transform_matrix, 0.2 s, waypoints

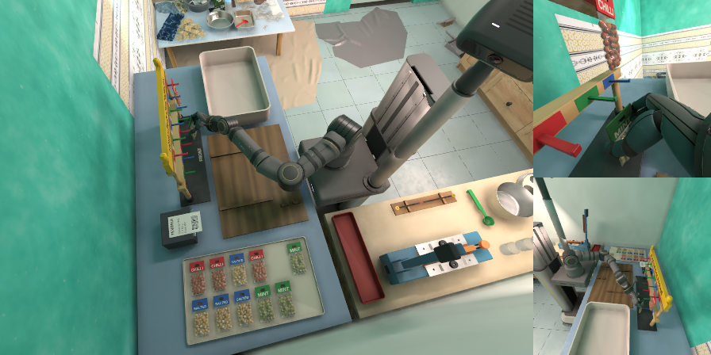R 624 -249 87, 80 -1 -60, 0 -100 1, 26, tips 11 11 105, 13 63 105, 5 37 58. Base. Camera 489 485 1001, -13 -42 -90, -97 23 3
matrix: 0.604 -0.003 0.797 0.624 0.004 -1.000 -0.006 -0.249 0.797 0.007 -0.604 0.087; gripper: 0.026; thumb: 0.011 0.011 0.105; index: 0.013 0.063 0.105; middle: 0.005 0.037 0.058
base: 0.000 0.000 0.000

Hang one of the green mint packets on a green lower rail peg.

matrix: 0.619 0.000 0.785 0.626 0.009 -1.000 -0.007 -0.249 0.785 0.011 -0.619 0.086; gripper: 0.030; thumb: 0.013 0.008 0.105; index: 0.013 0.068 0.105; middle: 0.005 0.037 0.060
